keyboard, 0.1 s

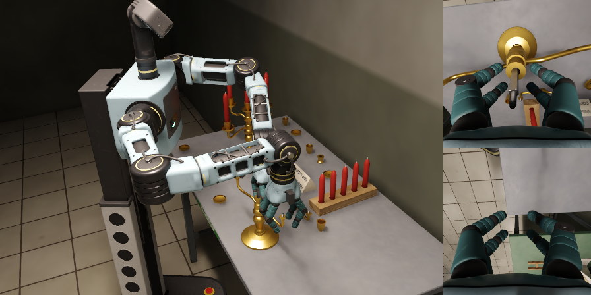R 105 756 922, 0 100 1, 95 0 31, 32, tips 19 -24 131, 19 24 131, -19 25 131, -19 -24 131. L 78 907 1232, -3 100 -2, -27 2 96, 41, tips 19 28 131, 19 -30 131, -19 -25 130, -19 25 130. Base. Camera 1828, -3 50 87, 100 7 0

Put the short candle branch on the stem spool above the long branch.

R> x1 L> x2
